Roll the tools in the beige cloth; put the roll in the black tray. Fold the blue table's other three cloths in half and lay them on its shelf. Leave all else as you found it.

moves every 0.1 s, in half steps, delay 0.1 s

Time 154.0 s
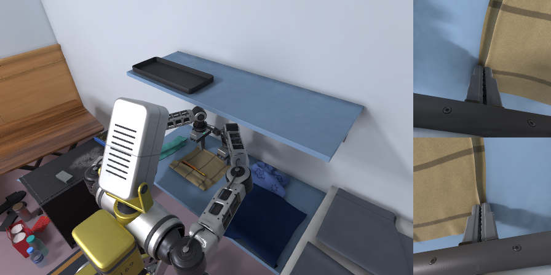C539 R517718471493600506565499576002e522662395 L487718500503600498435501424002e418669476

hold
R499506499 L497508500
hold
R497508500
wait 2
R497502497 L497502500
R496494496 L495496497
R492482494 L495482494
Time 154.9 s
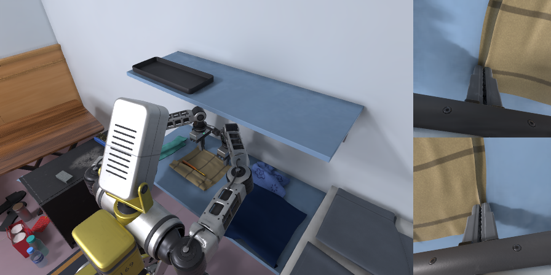C539 R516718470493600506565500576002e523662395 L486718499503600498435500424002e417669476

R491472492 L492470491
R491468490 L491468490
R489470488 L488470489
R487468485 L485468486
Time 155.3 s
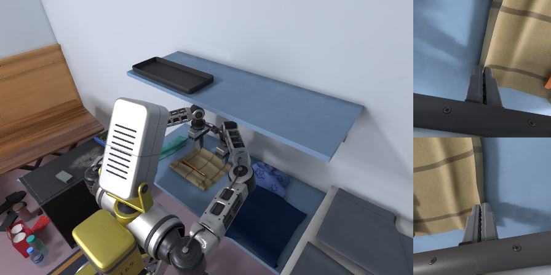C539 R515713468493600506565500576002e524659393 L485713497503600498435500424002e415667477

R484468482497500500500 L484464482
R481466479 L480464478
R479466476 L477466475
R477472475 L476470473
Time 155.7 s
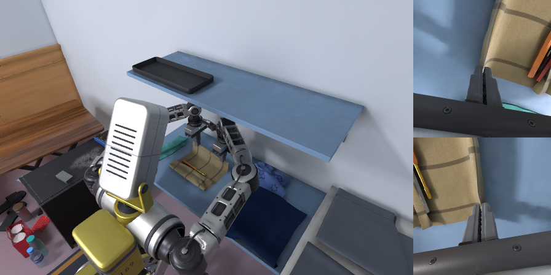C539 R511706465494600505565500576002e526654391 L481705493503600498435500424002e411665478

R476478473 L475476472
R475486472 L471486470
R472492469 L471490467e470490502
R468494467 L470494466
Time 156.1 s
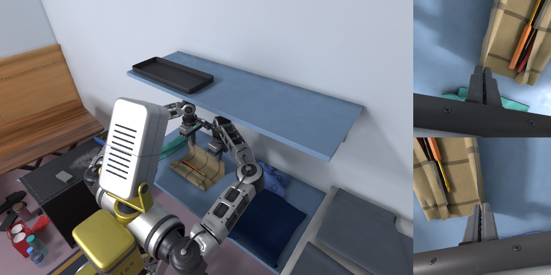C539 R506701459494600505565500576002e530650387 L475700487503600498435500424002e404663478

R467494465 L465494464
R465494464 L464496462499502501500
R468496464 L466498461
R470498466 L468498464
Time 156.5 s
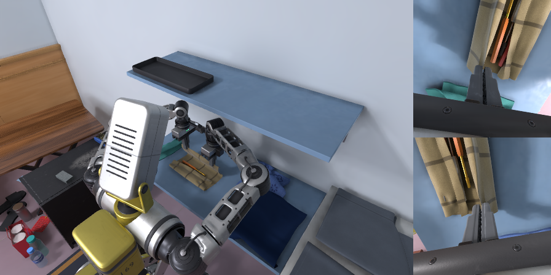C539 R498699451494600505565500576002e533648383 L468699479503600498434500424002e396662479

R471500467 L468500467
R472504469 L469504468
R472510471 L472510469
R473514473 L474514470
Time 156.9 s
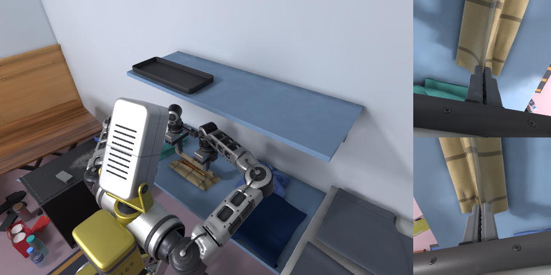C539 R492699443493600505565500576002e535647380 L461699471503600498434500425002e390663478

R476518473e505496493 L473518473
R477520475 L476520473
R477520477 L477522475
R480520478 L477520477
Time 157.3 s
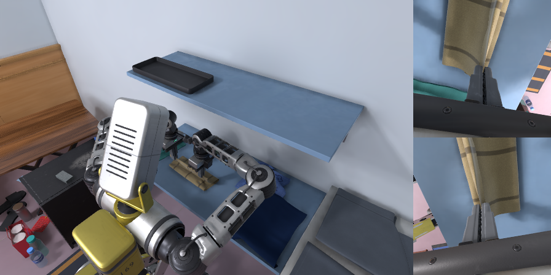C539 R486703437494600505565500576002e536646379 L455703465503600498434500425002e384665478

R481520479 L481520479
R483518481 L483520481
R485518484 L484518482
R487518485 L485518484
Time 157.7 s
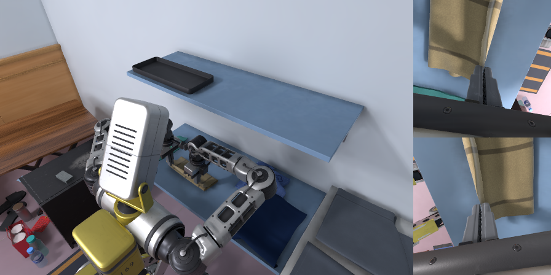C539 R482707433493600505565500576002e536647379 L450707460502600498434500425002e380667477

R488518484 L487518485
R487516485 L488518487
R489516488 L488518487
R491518490 L489520488
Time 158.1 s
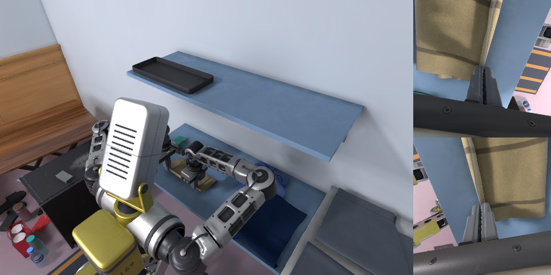C539 R479711429493600505565500576002e537648379 L447711457503600498434500425002e377669476

R491518490 L491518490
R492518491 L492518491
R492518491 L493518493
R493514493 L495516494
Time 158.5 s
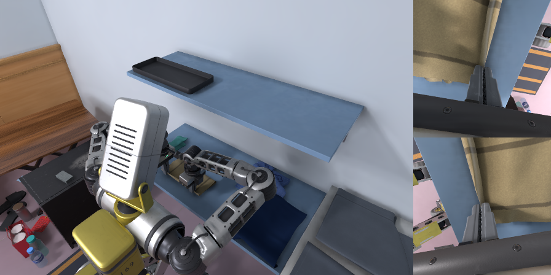C539 R477715427493600505565501576002e537650380 L445715454502600498434500425002e375670476

R496510496 L496510496
R499506499 L497506497
Le500490500
hold
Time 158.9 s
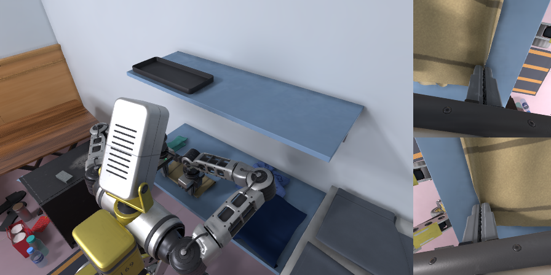C539 R476718426493600505565501576002e537651380 L444718453503600498434500425002e374671475

hold
R499500499500500500508 L500498500500500500508
R497500497500500500516 L499498499500500500516
R497498497 L497498497
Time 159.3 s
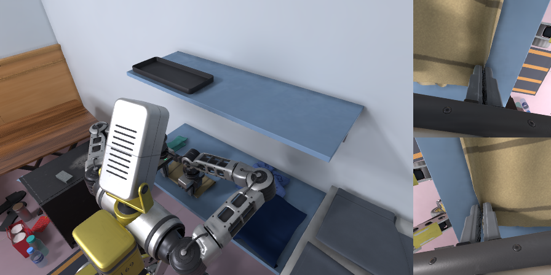C539 R476718426493600505565501576010e537651380 L444718453502600498434500425010e374670475

R497498497500500500508 L497498497500498500508
R497498497 L497498497
R497498497 L497500497
hold
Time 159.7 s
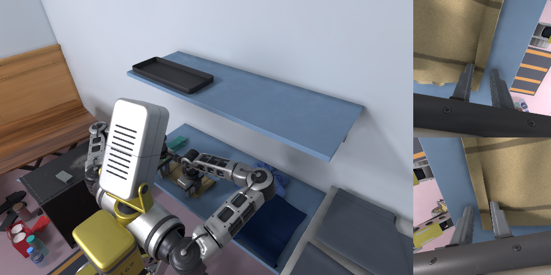C539 R476717425493600505565501576026e536651380 L444717452502600498435500424026e374670475

hold
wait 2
R501490499500500500503 L500494500500502500503
R502478496500500500504 L499488499500502500505
R500470494 L497482497500500500500
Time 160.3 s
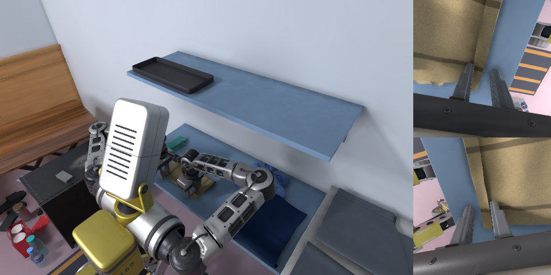C539 R475716425493600505565501576029e537650380 L443717452502600498435500424027e374670475

R501466492 L497480497500500500503
R505468488 L500478497
R511472482500498500500 L500476497500500500509
R519476473499496499500e515480471 L504478499
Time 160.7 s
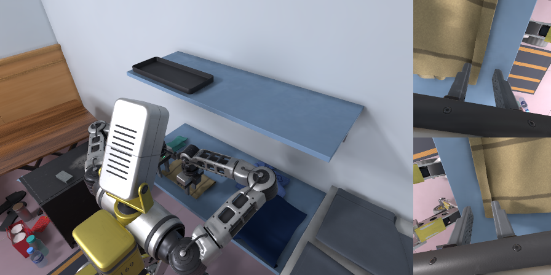C539 R476709423493600505565500576030e537647377 L443713451502600498434500425034e374668475

R526476463499496499500 L508482501500500500510
R537478454497494497500 L515482502
R543478449497492497500 L522482504501500501510
R546478443499490496500 L528484505
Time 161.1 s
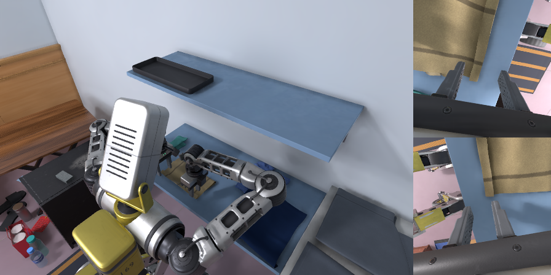C539 R482704415495600504562500578030e542644369 L445708452503600498434500425053e377666476

R548480439498490494500 L531486505500500500509
R551482437496490496500 L532486506500500500500
R551482437496490496503 L532490506501500501509
R548484439497490497500e519502422 L532494503
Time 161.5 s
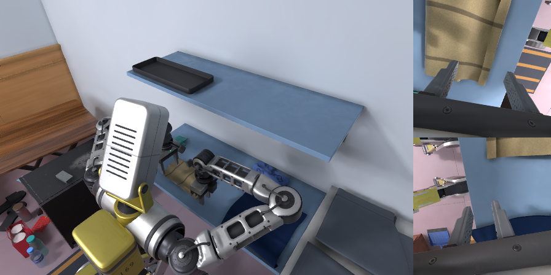C539 R493699402497600503556499583030e549644353 L452705453502600498434500425072e384665478

R545486442497492497500 L531498505503500500504
R543488440497492497500 L531500505
R542488439499490499500 L532502503500500500504
R544488435499488499500 L537504502
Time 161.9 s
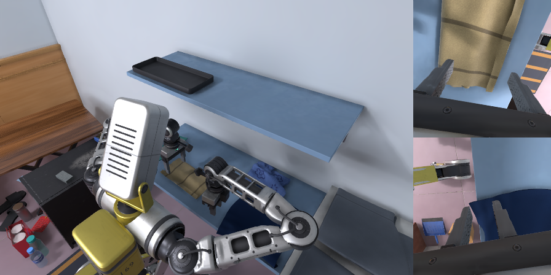C539 R503696388500600501550499586033e553646335 L459704454501600499434500425085e392664479

R547488429499488499500 L538506504500502500504
R547488429500488500500 L537506502501502501500
R544490432499490501500 L534506502501502501503
R539492439497490500500 L532506503
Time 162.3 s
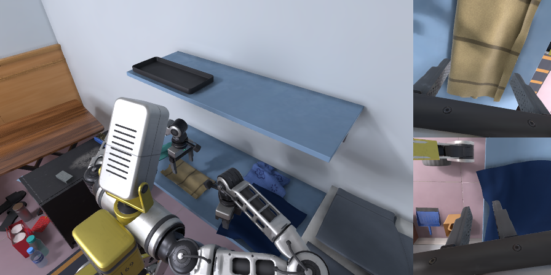C539 R513693373500600502542499591033e552653313 L467705454500600499434500425093e400664479

R534492448499490499500 L527506503501500499504
R525494462499494499500 L520504501
R516498475 L511502501500500500500
R508500488499498499500 L507500502
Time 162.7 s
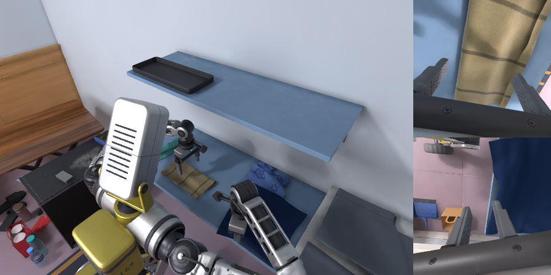C539 R520692361500600501536499593033e547660298 L473706455500600500433500426100e406664478

L503500500
L500500500
hold
hold
L499508499
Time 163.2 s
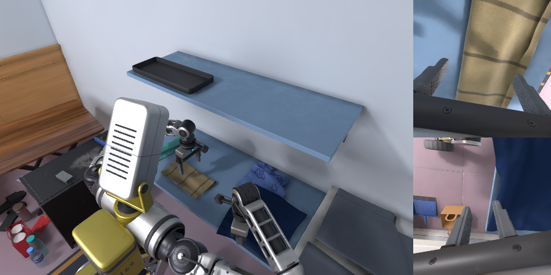C539 R521692360500600501535499594033e547661296 L474706455500600500433500426100e407664478

L499518499
L499526499
L499530499
L500530500
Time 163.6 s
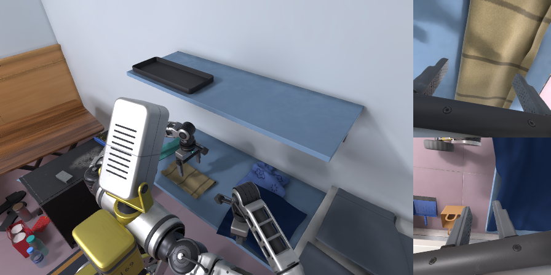C539 R521692360500600500535499594033e547661296 L473710455500600500433500426100e406666478

L500526500
L500522500500502500500
L500518500500502500497
L499514499
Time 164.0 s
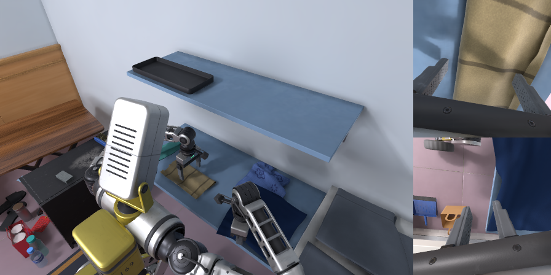C539 R521692360500600500535499594033e547661297 L473716455500600500433500426100e406669478

L500510500
L500506500
L500502500
hold
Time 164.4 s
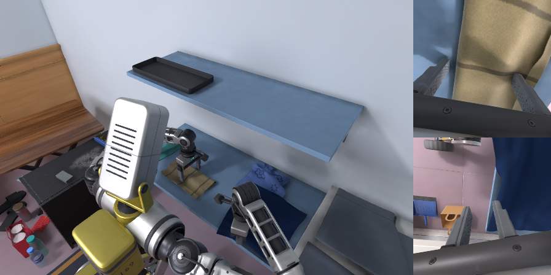C539 R521692360500600500535499594033e547661297 L473718455500600500433500426097e406670478

hold
hold
hold
L500500500500500500493
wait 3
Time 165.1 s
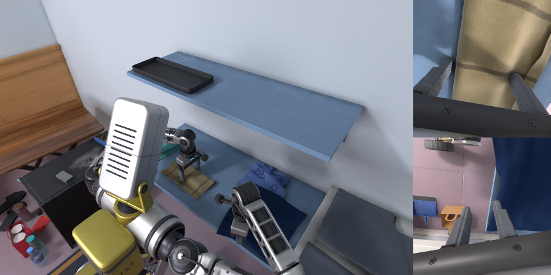C539 R521692360500600500535499594033e547661297 L473718455500600500433500426090e406670478

L500500500500500500494
hold
L500500500500500500496
hold
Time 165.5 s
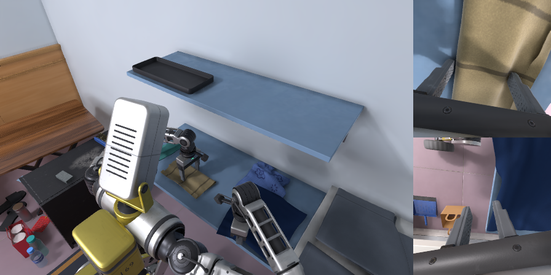C539 R521692360500600500535499594033e547661297 L473718455500600500433500426084e406670478

L500500500500500500494
hold
L500500500500500500497
hold
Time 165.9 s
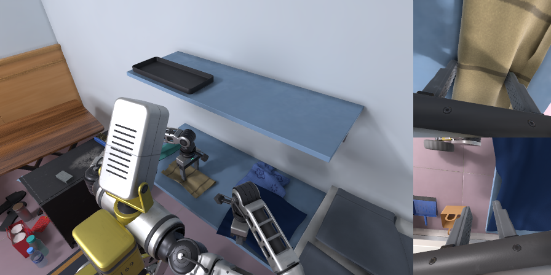C539 R521692360500600500535499594033e547661297 L473718455500600500433500426074e406670478

L500500500500500500494
hold
L500500500501500499497
hold
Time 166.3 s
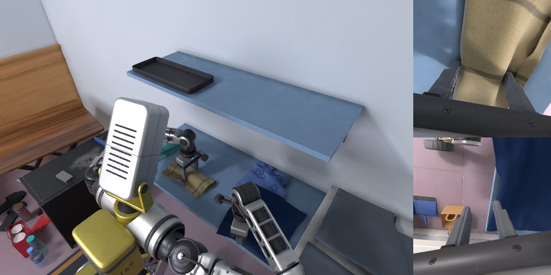C539 R521692360500600500535499594033e547661297 L473718455500600500433500426065e406670478

L500500500500500500494
hold
hold
hold
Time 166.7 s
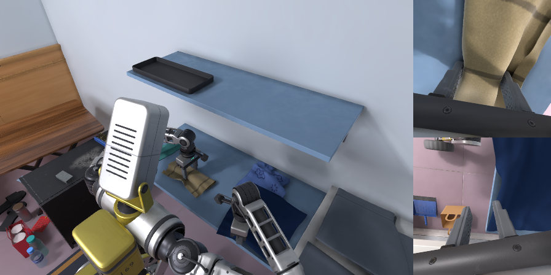C539 R521692360500600500535499594033e547661297 L473718455500600500433500426057e406670478

L500500500500500500494
hold
L500500500500500500497
hold
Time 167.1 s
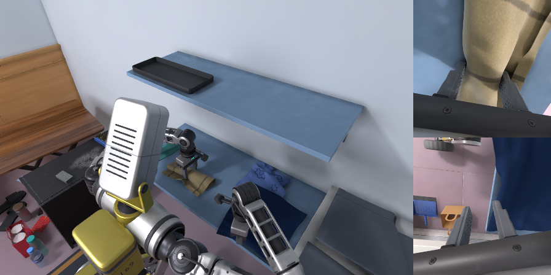C539 R521692360500600500535499594033e547661297 L473718455500600500433500426051e406670478

hold
hold
L500500500500500500494
hold
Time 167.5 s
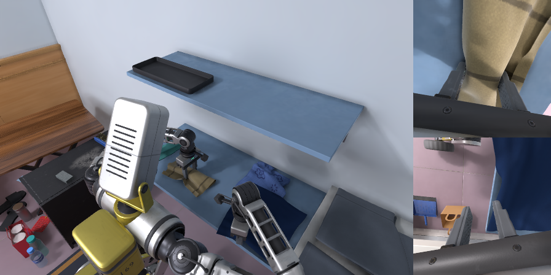C539 R521692360500600500535499594033e547661297 L473718455500600500433500426043e406670478

L500502500500500500497
hold
L500500500
hold
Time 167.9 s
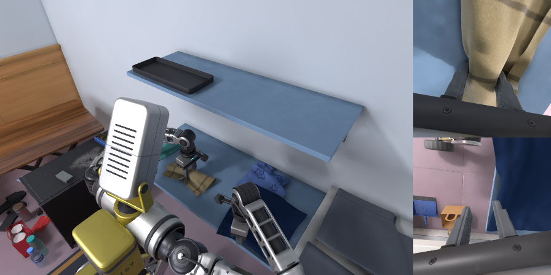C539 R521692360500600500535499594033e547661297 L473718455500600500433500426040e406670478

L500500500500500500494
hold
L500500500500500500496
hold
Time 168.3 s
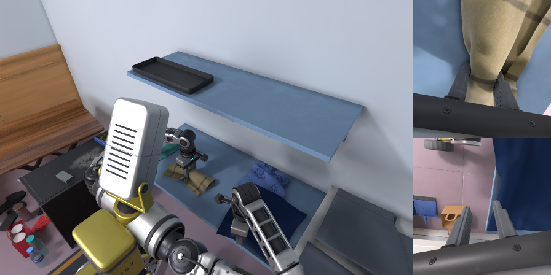C539 R521692360500600500535499594033e547661297 L473718455500600500433500426031e406670478

hold
hold
L500500500500500500494
hold
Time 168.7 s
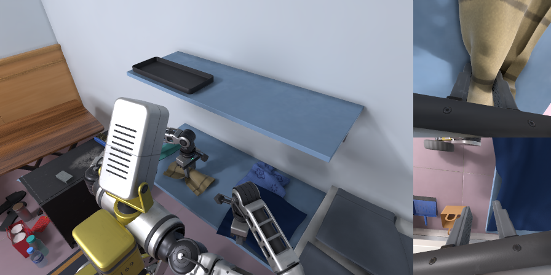C539 R521692360500600500535499594033e547661297 L473718455500600500433500426027e406670478

L500500500500500500494
hold
L500500500500500500494
hold
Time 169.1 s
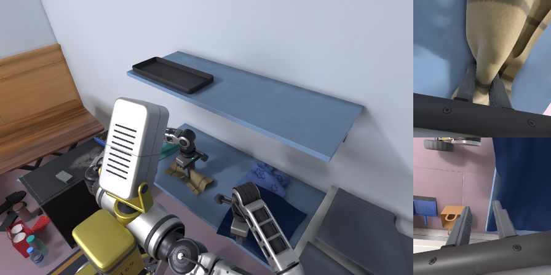C539 R521692360500600500535499594033e547661297 L473718455500600500433500426018e406670478

hold
hold
L500502500500500500494
hold
